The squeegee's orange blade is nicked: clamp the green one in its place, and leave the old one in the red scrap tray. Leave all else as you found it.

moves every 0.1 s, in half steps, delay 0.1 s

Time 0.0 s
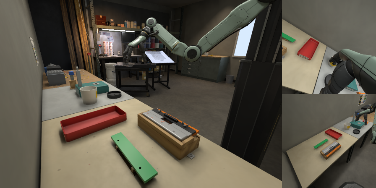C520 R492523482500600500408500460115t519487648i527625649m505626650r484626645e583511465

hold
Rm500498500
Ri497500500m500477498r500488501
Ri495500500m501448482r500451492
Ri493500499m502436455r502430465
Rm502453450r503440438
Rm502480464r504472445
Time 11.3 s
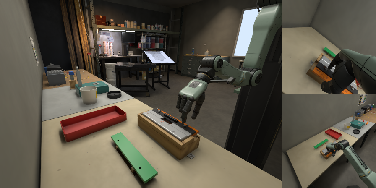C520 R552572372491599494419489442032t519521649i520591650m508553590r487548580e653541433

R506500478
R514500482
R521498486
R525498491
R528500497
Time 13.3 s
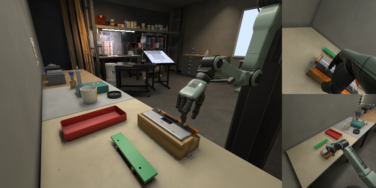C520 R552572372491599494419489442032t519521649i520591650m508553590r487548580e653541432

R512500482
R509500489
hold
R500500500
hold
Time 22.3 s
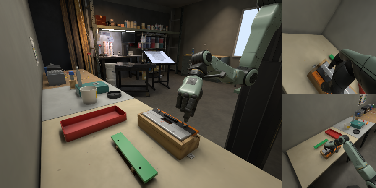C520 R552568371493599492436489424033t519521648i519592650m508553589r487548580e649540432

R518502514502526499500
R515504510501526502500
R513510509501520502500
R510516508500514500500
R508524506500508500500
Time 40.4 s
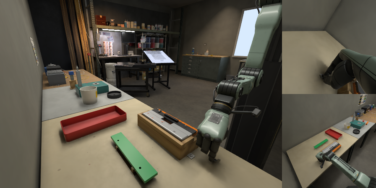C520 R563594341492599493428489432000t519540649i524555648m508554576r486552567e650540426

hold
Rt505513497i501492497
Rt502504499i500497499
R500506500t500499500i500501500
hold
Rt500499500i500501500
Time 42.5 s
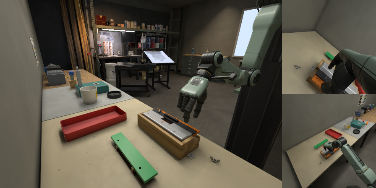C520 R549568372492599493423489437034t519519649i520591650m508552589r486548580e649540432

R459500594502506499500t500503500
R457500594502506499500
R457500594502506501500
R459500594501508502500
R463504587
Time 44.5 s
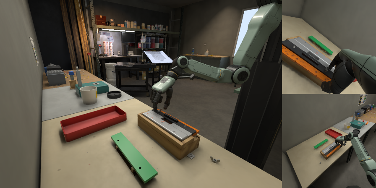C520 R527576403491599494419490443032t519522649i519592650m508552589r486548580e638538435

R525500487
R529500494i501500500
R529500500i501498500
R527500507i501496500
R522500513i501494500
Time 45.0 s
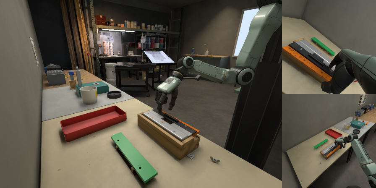C520 R534575402491599494419489443034t519521649i519596650m508552589r486548580e644540436

R513500519i501493500
R507500525i501492500
R497500526i501492499
R486500525
R476500519
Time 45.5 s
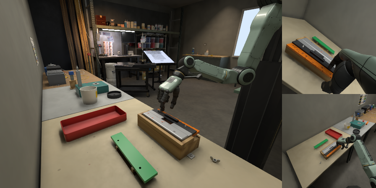C520 R535576407491599494419489442030t519521649i521588650m508552589r486548580e645540437

R473498514
R471498506i499502500
R471498500i498503500
R475500490i498505501
R479500483i498507501
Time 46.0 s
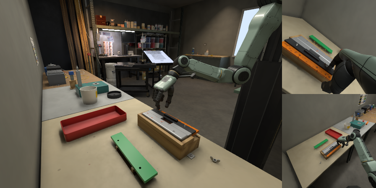C520 R528575408492599494419489442028t519522649i520584649m508552589r486548580e638538437

R486500479i498508501
R496502476i498508501
R508500475i499507501
R517500477
R522500484i500502500
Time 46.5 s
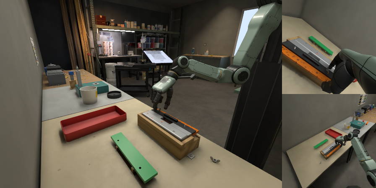C520 R528575402491599494419490443033t519522649i518595651m508552589r486548580e638538435

R526500489i500499499
R528500497i501497499
R528500505i501496499
R524500512i501495500
R517498518i501493500
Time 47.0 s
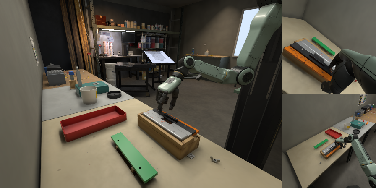C520 R535575403491599494419489443034t519521649i519596650m508552589r486548580e645540436

R510500522i501492500
R500500523i501492500
R490500523i501493499
R481498522
R475498515
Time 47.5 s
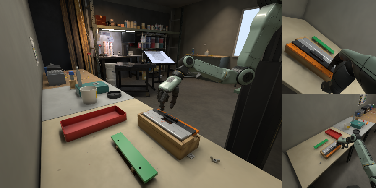C520 R534575408491599494419489442029t519521649i521587649m508552589r486548580e644540437

R472500510i499501500
R469500502i498503501
R471500493i498505501
R477500485i498506501
R484500479i498507501
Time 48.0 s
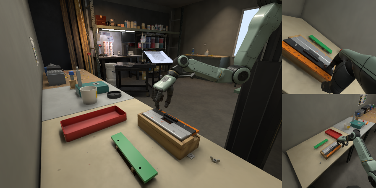C520 R527575408491599494419489442029t519522649i520586650m508552589r486548580e638538437

R493500475i499507501
R501500475i499507500
R510500477
R520500480i500503500
R524500487
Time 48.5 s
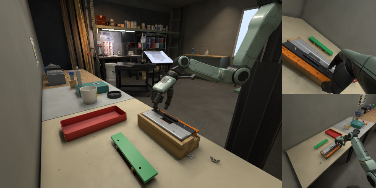C520 R528575402491599494419490443033t519522649i518594650m508552589r486548580e639538435

R525500493
R516500498i501497500
Ri501496500
Ri501494499
Ri501494499
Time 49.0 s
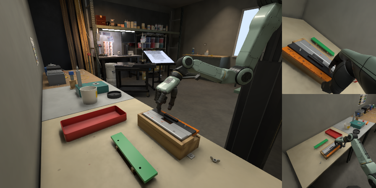C520 R531575401491599494419489443033t519521649i519595650m508552589r486548580e642539435

Ri501494499
R502498501i501494500
R511498503
R520500505i501494500
R522500511
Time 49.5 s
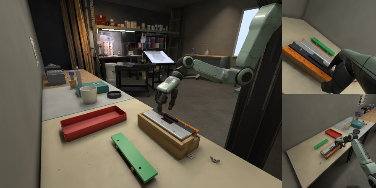C520 R533575402491599494419489443032t519521649i519593650m508552589r486548580e644539436

R519498518i501494499
R510500522i501494499
R499500525
R488500524i500499500
R480498520i499501501
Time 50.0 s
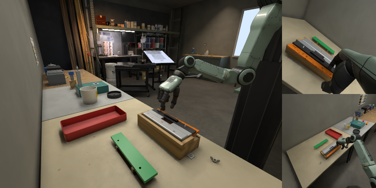C520 R535575407491599494419489442029t519521649i521586649m508552589r486548580e645540437

R475498513i498502501
R471500508i498503501
R471500500i498504500
R473500493i498506500
R478500487
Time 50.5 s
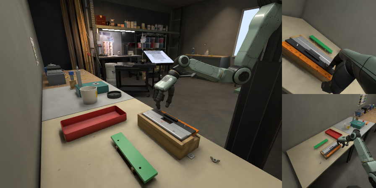C520 R528575409492599494419490442028t519522649i520586650m508552589r486548580e639538437

R483500482i499508500
R492500477
R501500475i499506500
R510500477i500503500
R518500481
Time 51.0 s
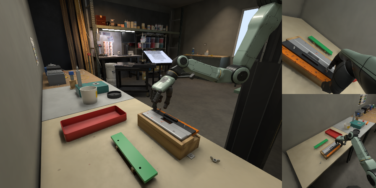C520 R527575403491599494419490443033t519522649i518595650m508552589r486548580e637538435

R523500485i501500500
R527498491i501498500
R529498498i501497500
R526500505i501495500
R522500513i501494500
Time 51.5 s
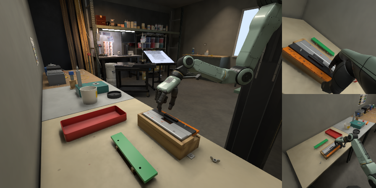C520 R533575402491599494419489443034t519521649i519596650m508552589r486548580e644539435

R517500518i501493500
R510502520i501493500
R500500523i501493500
R490498523
R483498521i500496500
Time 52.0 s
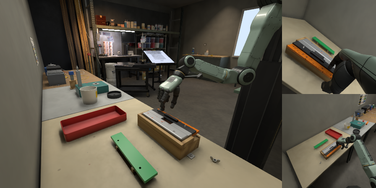C520 R535575407491599494419489442030t519521649i521588650m508552589r486548580e645540437

R477500515
R472500510
R471500502i498502500
R472500495i498504500
R476500488i498506500
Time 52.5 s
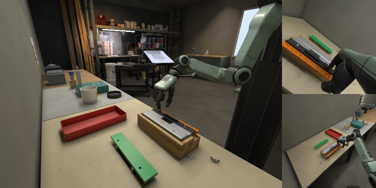C520 R528575409492599494419490442029t519522649i520587650m508552589r486548580e639538437

R483498482
R494498479i500502500
R501500479
R507500481
R512500484
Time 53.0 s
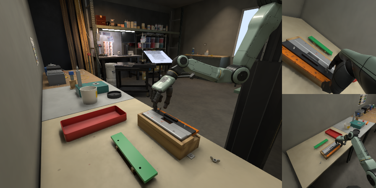C520 R527575404492599494419490442031t519522649i519591650m508552589r486548580e637538435

R515500488
R516500491
R513500494
R510500497
R506500498
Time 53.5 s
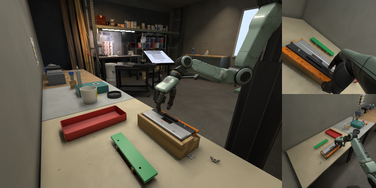C520 R530575401491599494419489443031t519522649i519591650m508552589r486548580e641539435

hold
R491500498
R476500494
R464498497
R460496505
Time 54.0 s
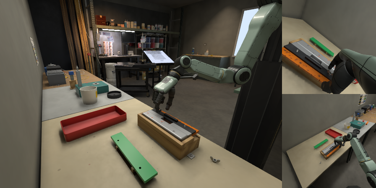C520 R526575401491599494419490442031t519522649i519591650m508552589r486548580e636538435

R465496509
R477496506
R488498503
hold
hold
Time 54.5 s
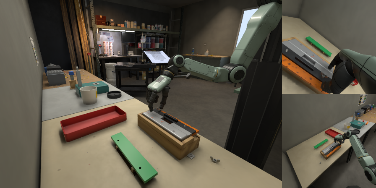C520 R520574402491599494419490443031t519522649i519591650m508552589r486548580e631536435

Rt500501500i500499500
Rt500505500i500495500
hold
Rt500505500i500495500
Rt500504500i500495500
Rt500504500i500495500
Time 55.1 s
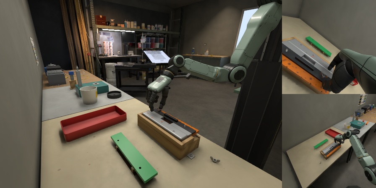C520 R520574402491599494419489443021t520528649i520584650m508552589r486548580e631536435

Rt500504500i501494500
Rt500504500i501494500
Rt500504500i501494500
Rt500504500i500495500
Rt500504500i500495500
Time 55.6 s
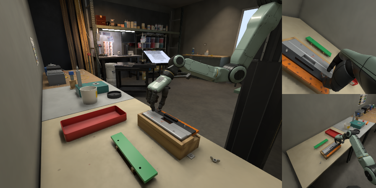C520 R520574402491599494419489443011t520534649i521576650m508552589r486548580e631536435

Rt500505500i501495500
Rt500505500i501494500
Rt500505500i501495500
Rt499505500i500495500
Rt499505500i500495500
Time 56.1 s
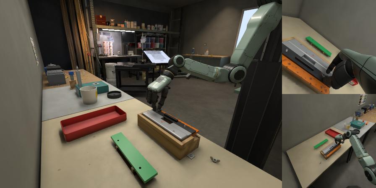C520 R520574402491599494419489443001t519540649i522568650m508552589r486548580e631536435

Rt500501500i500494500
Rt501502499i501498499
Rt501506498i501495497m500500499r500500499
Rt501507498i501494497m500500496r500500496
hold
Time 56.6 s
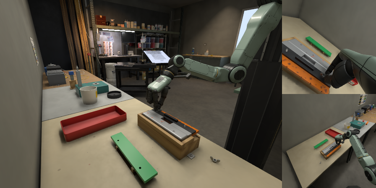C520 R521574402491599494419489443000t519543648i523562649m508552588r486548578e631536435

R499500498500496500500t501507499i501495499m500500496r500500496
R499498498500492500500m500500496r500500497
R498498499500484500500m500500496r500500497
R497500497500474500500t502507498i501494498m500500496r500501497
R497500497500468500500t502508498i501493498m500500496r500501497
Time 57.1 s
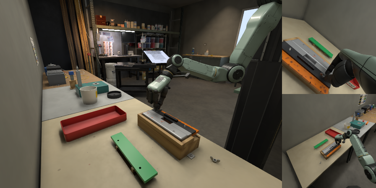C520 R520574402492599493429490430000t519544649i523562650m508552581r486549572e628535435

R497500497500464500500t502510497i501492497m500500496r500501497
R497498495500462500500t502511496i501490496r500501497
R497496495500464500500t503513496i502489496m500501498
R497494497498468499500t503515495i502488495m500501498r500501498
R497492497498472499500t503516495i502487495m500501498r500502498
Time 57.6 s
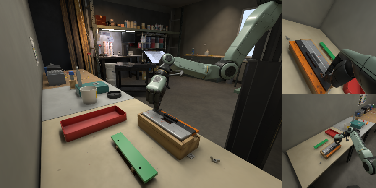C520 R520573400495599491453489412000t519545648i523562650m508553577r486550569e618531437

R498490499500482500500
R500490500502492499500
R502492499t503511497i502490496
Rt502506499i501494498
hold
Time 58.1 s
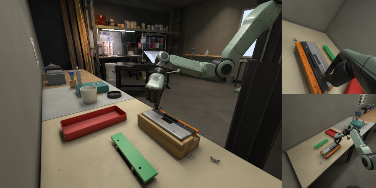C520 R520571400496599491461490408000t519545649i522563650m508554576r486552567e614529437

Rm500500501r500499501
hold
R497494505500502500500
R494490510500504500500
R483490527500512500500
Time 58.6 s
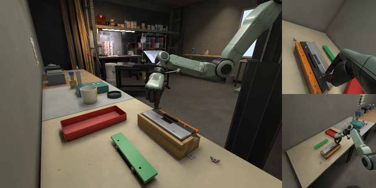C520 R519570401496599491460490409000t519545649i522563650m508554576r486551568e614529437

R471496545500522500500
R460500560498530501500
R456500568500534500500t502507497
R456502568500534500500
R459508563500534500500t502509497i502491497
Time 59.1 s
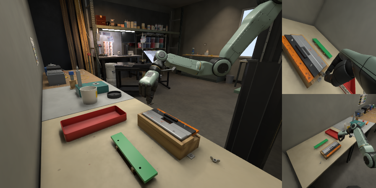C520 R508570419494599491434489425000t519545648i522563650m508554576r486551568e612528442

R470534550501526502500t502510497i502489496
R479564530502514501500t502512497i502488496m500500499
R490582515t502513496i502487495r500501499
R497582505501502502500t502515495i502486494
R502568499
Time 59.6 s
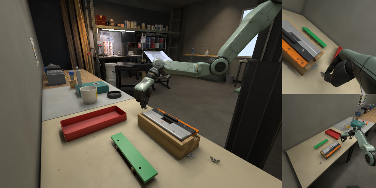C520 R503586425493599492427490432000t519546648i523562650m508554576r486552567e611527444

R502546499t503515495
R501526498
R501518498t503513496i502487496
Rt502508497i501492497
R500504500t502506498i501494498
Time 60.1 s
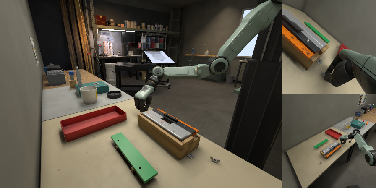C520 R504594425492599492427489432000t519546648i522563650m508554576r486552567e611527444

hold
Rt502507498i501493498m500500501r500499501
Rt502506498i501494498
Rt502507498i501493497
Rt501504499i501496499
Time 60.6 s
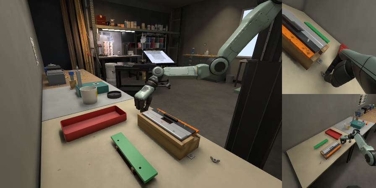C520 R504594425492599493427489432000t519546648i522563650m508554576r486551568e611527444

Rt500501500i500499500m500500499
R500504500t500499500i500501500r500501499
hold
Rt500498500i500501500
R500502500i500501500
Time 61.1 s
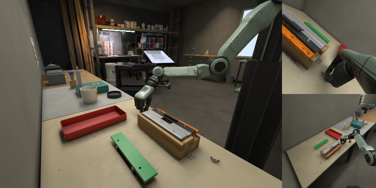C520 R504594425492599493427489432000t519545648i522565651m508554576r486552567e611527444

R500496500t500494500i499504499
R500484500t500489501i498510499m500500502r500498505
R500466500t500487500i498513499m500499509r500496508
R502446499t501493500i499509500m500499506r500497509
R500438500t501498500m500497506r500499507
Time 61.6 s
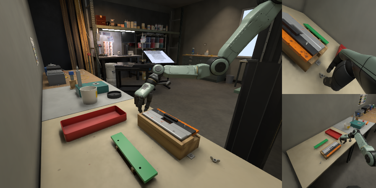C520 R504587425492599493427489432013t519533648i521577649m508553582r486548575e612527444

R500448500t501502501m500498505
R500468500t500502500r500500503
R499486498
Rm500501502
hold
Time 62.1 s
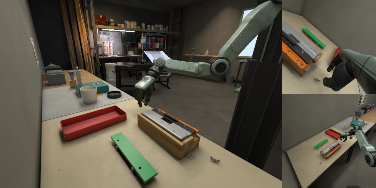C520 R504579425492599493427489432011t520535648i521578650m508551587r486548580e612528444

hold
Rt500499501i500501501m500501502
Rt500491502i500511503m499501510
Rt499476503i503527503m498512536
Rt500463501i507537500m497543555
Rt500463497i506532497m500569547
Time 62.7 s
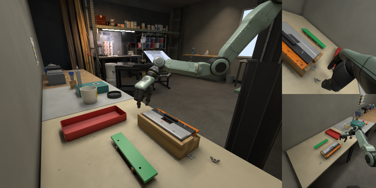C520 R504579425492599493427489432053t519512652i523604653m506563626r486548580e612527444

Rt501475496i507521496m502553525
Rm502531503
Rm501513500
hold
hold
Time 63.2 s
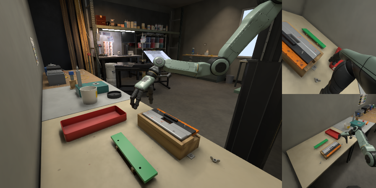C520 R504579425492599493427489432115t520488648i530625649m508624650r486548580e612527444

R500488500t500506501i500496501m500497500
R501472498t500510501i500492501m500493500
R510454485t500512501i500490501m500490500
R527444468501502498500t499511500i500490500m500489500
R543458445501506498500t499510500i500490500m500489500
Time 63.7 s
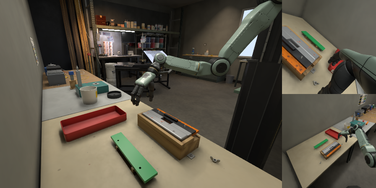C520 R506570422492599493427490433095t520501649i530614651m508615650r486548580e614529442

R556482425499508498500t500511500i500491500m500489500
R562496415499508498500t500511500i501490500m500489500
R562498415501508496500t500511500i501491500m500489500
R561500417499508496500t500510500i500491500m500489500
R561500419499506498500t500509500i500491500m500489500
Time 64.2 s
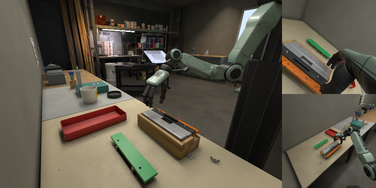C520 R523568400494600494421491439062t519517649i531599650m508597650r486548580e629536434

R558500424499506498500t500509500i500490500m500489500
R552500432499506496500t500509500i500489500m501489500
R536500451499504498500t500509500i500489500m501489500
R521500470499502498500t500508500m500494500
R509500487t500503500i500494500m500496500
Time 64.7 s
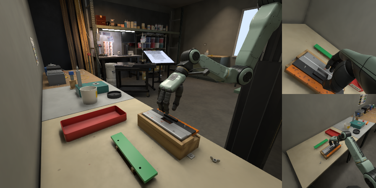C520 R534567384495600495418493443033t519530649i531583651m508581650r486548580e638538431

Ri500497499
R500500500t500504499i500495499m500496499r500500499
Rt500502500i500499500m500499500r500500501
R500502500r500500501
R500510500i500501500m500501500
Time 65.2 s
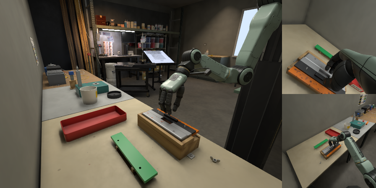C520 R535568383495600494418493443026t519533649i531579650m508578650r486548580e638538431

R501520502
R501528502r500500499
R501530502
R502524499
R500518500
